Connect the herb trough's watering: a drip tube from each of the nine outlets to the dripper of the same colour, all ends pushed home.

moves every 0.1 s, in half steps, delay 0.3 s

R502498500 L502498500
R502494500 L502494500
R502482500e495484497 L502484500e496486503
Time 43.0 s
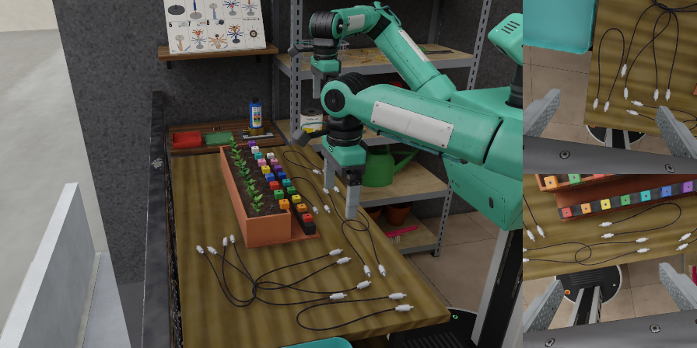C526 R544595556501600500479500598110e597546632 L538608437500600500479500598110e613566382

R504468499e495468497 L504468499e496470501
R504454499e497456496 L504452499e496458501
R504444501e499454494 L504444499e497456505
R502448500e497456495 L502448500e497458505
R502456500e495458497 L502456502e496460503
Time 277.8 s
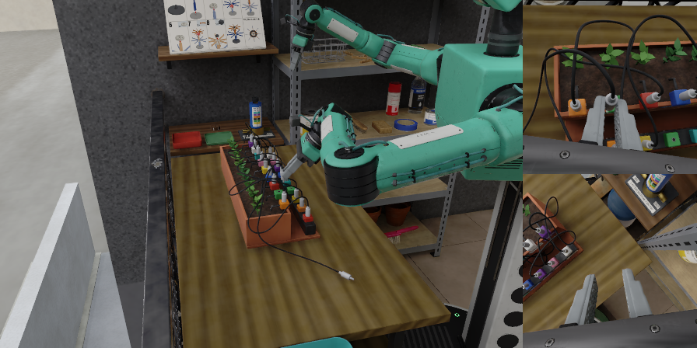C526 R529594667473595513529495595030e624584682 L513641532435576502503500600012e545594435

hold
hold
hold
hold
hold
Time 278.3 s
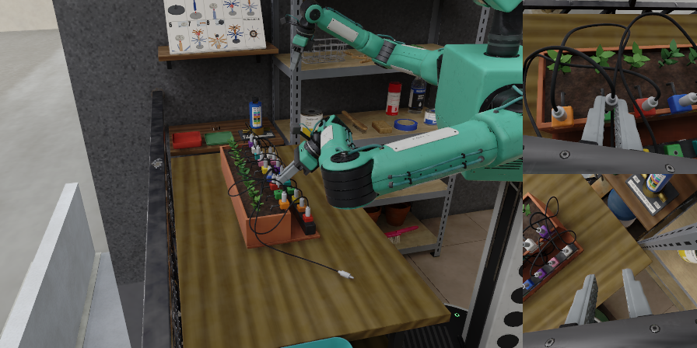C526 R529594667472595513529495595030e623584682 L511646534430571503504500600012e545598439

L504500496
hold
L502498496
hold
hold
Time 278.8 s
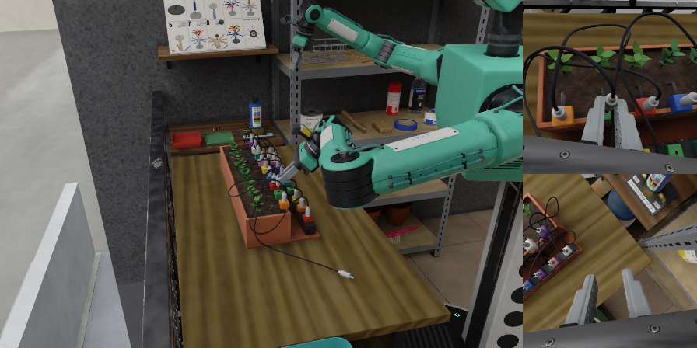C526 R529594667472595513529495595030e624584682 L511647534430571503504500600012e545598439

hold
L504482494
L503468488
L502468480
L502482476
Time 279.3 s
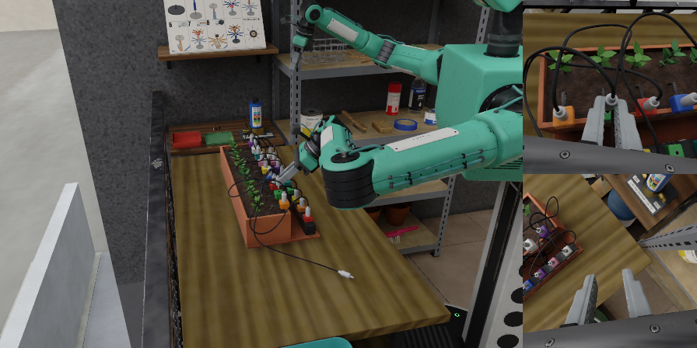C526 R529594667472595513529495595030e624584682 L511647534430571502504500600012e545598439

L500504478
L501524484e505510488
L501534492e504516496
L502530500e500512506
L503522512
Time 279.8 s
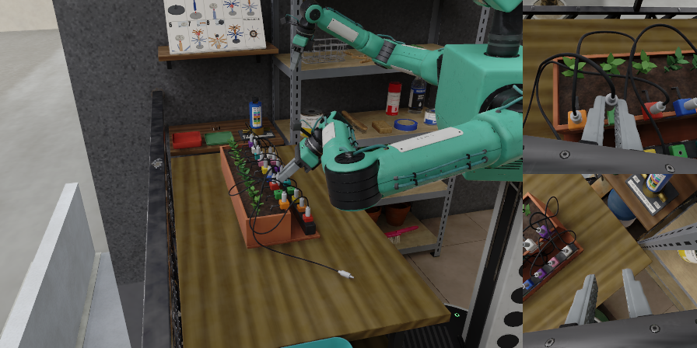C526 R529594667472595513529495595030e624584682 L511643529430571503504500600012e545596434

L504510520
L504504522
L502500520
hold
L502496502
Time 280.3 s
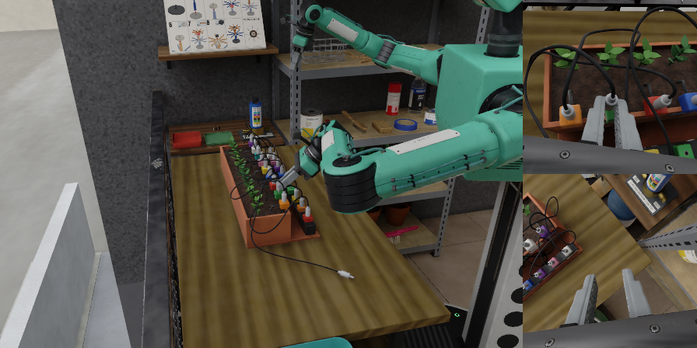C526 R529594667472595513529495595030e624584682 L511649532430571502504500600012e545599437

hold
hold
hold
hold
hold
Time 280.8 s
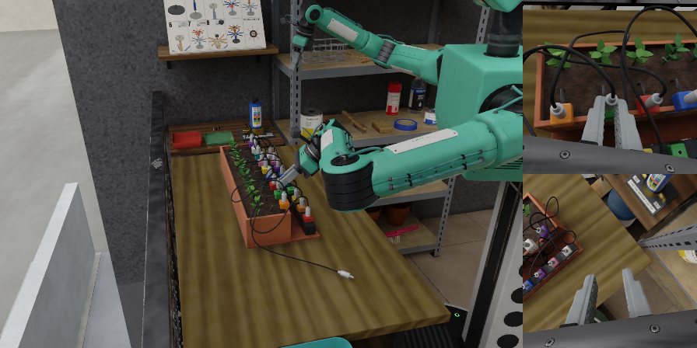C526 R529594667472595513529495595030e623584682 L511649534430571503504500600012e545599439

L504498498
L504500498
L504502498
L502508498
L502512498
L502516498
L502522496
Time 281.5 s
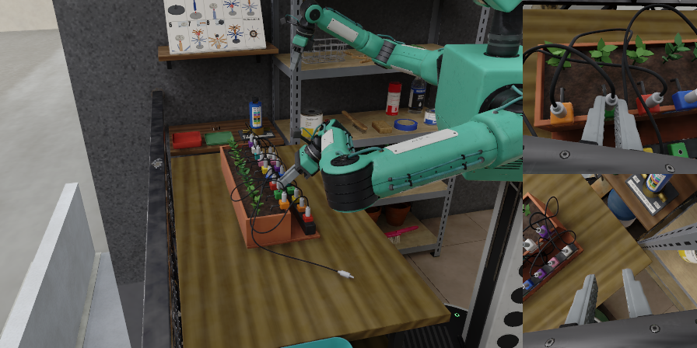C526 R529594667472595513529495595030e624584682 L512650534430571503504500600012e545599439

L502532496
L502540494e504518502
L502534494e502510502
L502532494
L502514496
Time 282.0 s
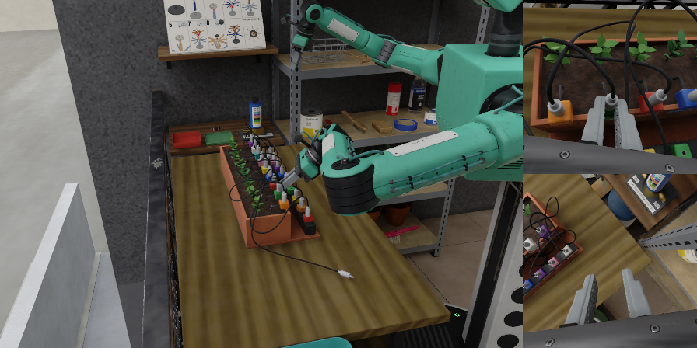C526 R529593667472595513529495595030e623584682 L512653534429570503504500600012e545602439

L502498498
L504494498
L504494498
L504494498
hold
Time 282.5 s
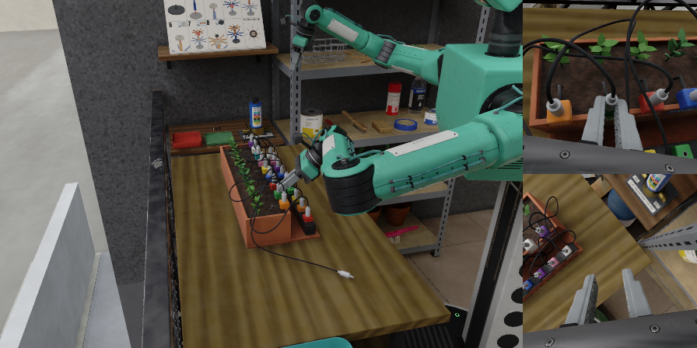C526 R529594667473595513529495595030e623584682 L511653534429570503504500600012e545601439

L504494498500500500518
hold
L504498498
hold
hold
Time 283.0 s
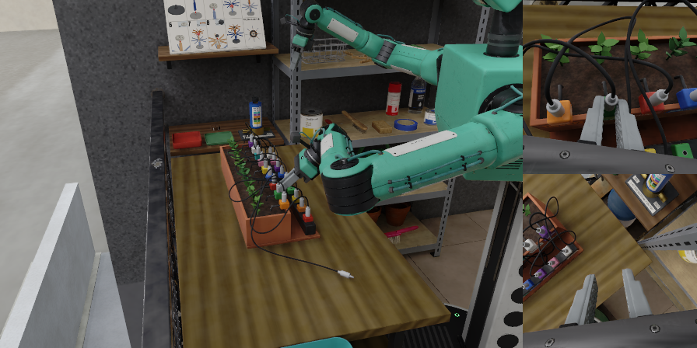C526 R529594667472595513529495595030e624584682 L511652534430571503504500600025e545601439

hold
hold
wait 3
L502498500
hold
hold
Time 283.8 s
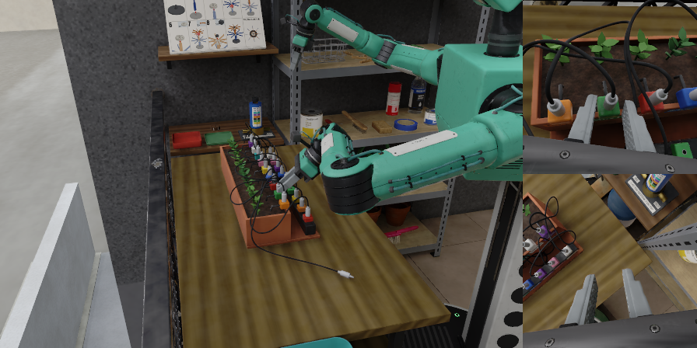C526 R529594667472595513529495595030e624584682 L512652534430571503504500600030e545601439

hold
L516486497497502490510
L530470494494506478500
L529446486490508469500e493452488
L518436475489510465500
L481452455489512463500
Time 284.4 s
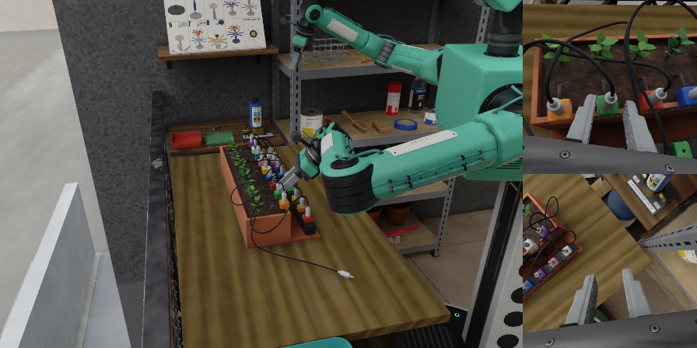C526 R529594667472595513529495595030e624584682 L513652534432573502504501600040e545601440

L449482436489510461500
L455498415487510461500
L491500402487510463500
L539500405489510465500
L573500410489510465500e526492440
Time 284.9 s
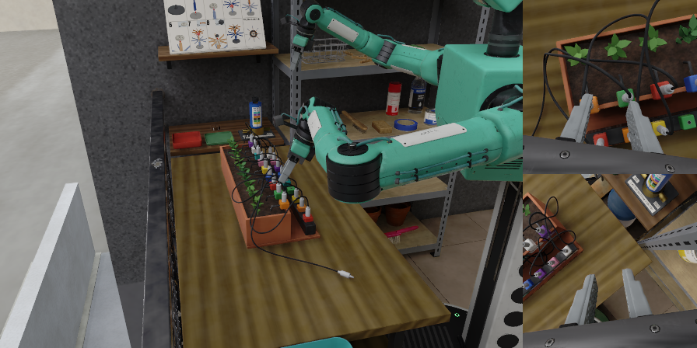C526 R529594667472595513529495595030e623584682 L511641525458591499515508599040e545590432

L592500415487512463500e526490444
L594500417487510463500
L592500417487510461500
L592504417487510461500
L588518419487510463500
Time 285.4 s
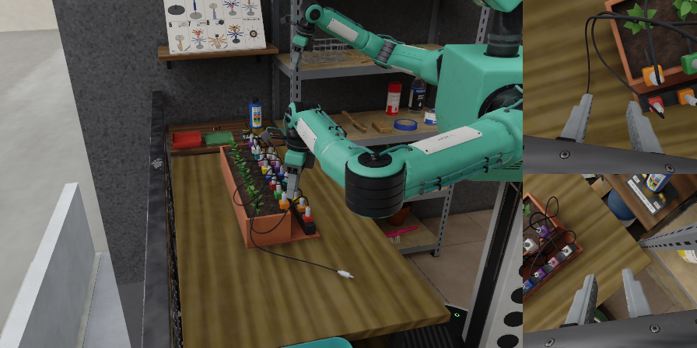C526 R529593667472595513529495595030e624584682 L521641502490599492528511595040e552588416

L580538424487510463500e525504466
L560568439487510461500e511502485
L537590455487510461500e497520508
L524602468487510463500
L518598473487512463500
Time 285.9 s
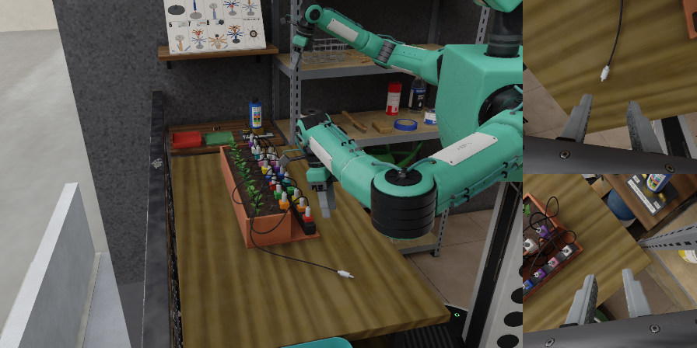C526 R529594667472595513529495595030e624584682 L544645481521596480540510591040e560590403

L516584477487512463500e477534544
L515564481489510465500e470506550
L511538487492508475500e475496540
L507524491495506484500e482498529
L504510494497502492500
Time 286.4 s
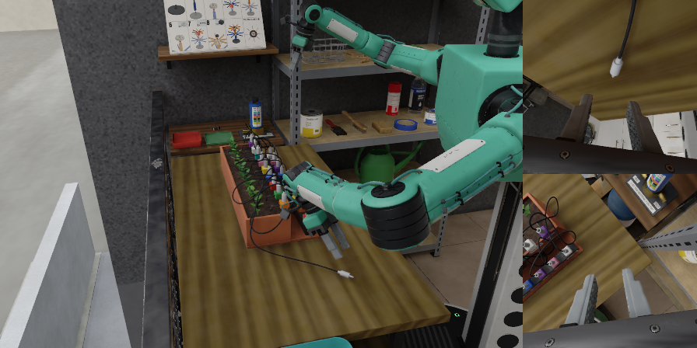C526 R529594667473595513529495595030e624584682 L550670472550580466551504586040e558598408

L502502496
hold
hold
L504512504500500502485
L507524510500498502500
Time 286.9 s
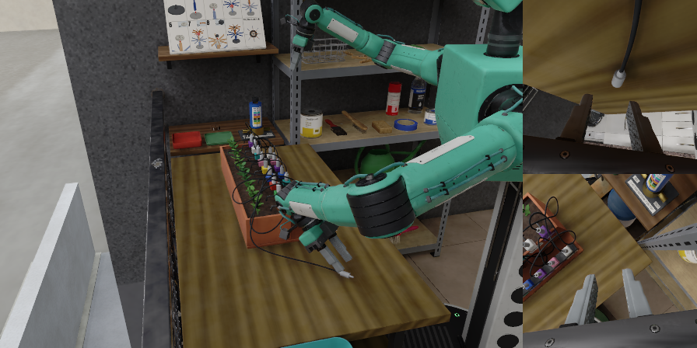C526 R529594667472595513529495595030e624584682 L551676471560570461555500584040e554598414

L505532508500498502500
L502532502
L502524496
L502514496
L502506498
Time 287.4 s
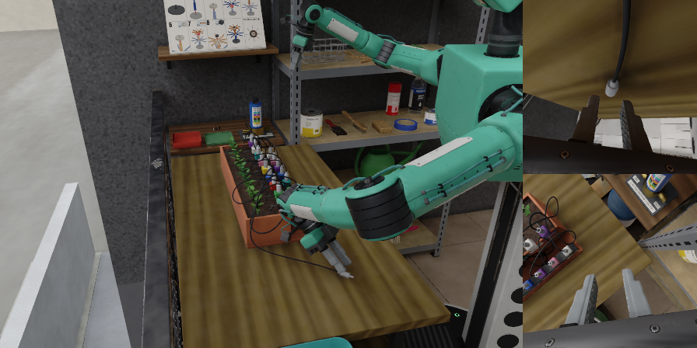C526 R529594667472595513529495595030e624584682 L552680472559571461554500584025e554600416

hold
hold
L502498498500500500475
hold
hold
hold
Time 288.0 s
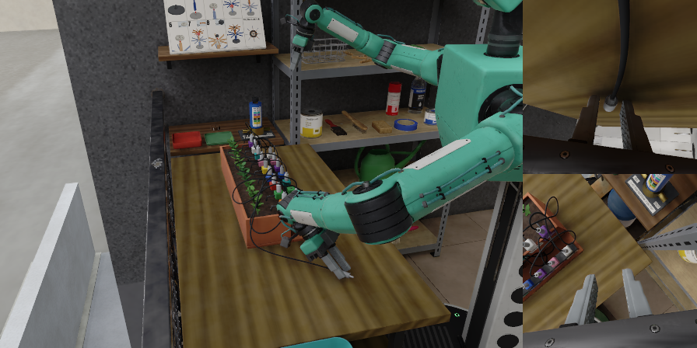C526 R529594667472595513529495595030e624584682 L552684472559571461554501584025e554602417

hold
hold
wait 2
L500482504502498506500
L499458510503496514500
L495426516504492522500e502452478
